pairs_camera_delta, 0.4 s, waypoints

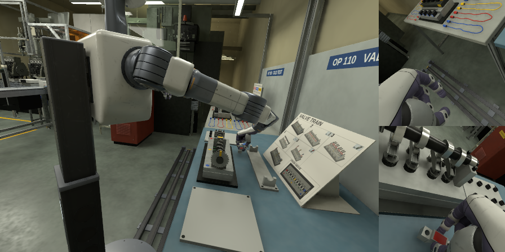R 294 124 965, -7 96 28, -76 -23 60, 3, tips 15 34 124, 16 59 125, 6 45 63, -10 42 56, -22 42 51. L -175 -211 1286, -7 96 28, -52 20 -83, 0, tips 16 -48 121, 21 -80 125, 6 -43 74, -10 -40 66, -22 -39 59. Base. Camera 1270, 7 -96 -28

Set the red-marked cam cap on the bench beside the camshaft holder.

R: position x=+0 y=+4 z=+1 rotation rx=+0.0 ry=-0.1 rz=-0.1 grip=-3 thumb thumb_x=+2 thumb_y=+19 thumb_z=-7 index index_x=+3 index_y=-18 index_z=-7 middle middle_x=+0 middle_y=-1 middle_z=+0 ring ring_x=+0 ring_y=+0 ring_z=+0 little little_x=+1 little_y=-1 little_z=+0 | L: position x=+0 y=+0 z=+0 thumb thumb_x=+0 thumb_y=+0 thumb_z=+0 index index_x=+0 index_y=+0 index_z=+0 middle middle_x=+0 middle_y=+0 middle_z=+0 ring ring_x=+0 ring_y=+0 ring_z=+0 little little_x=+0 little_y=+0 little_z=+0 | base forward=+0 left=+0 turn_left=+0.0
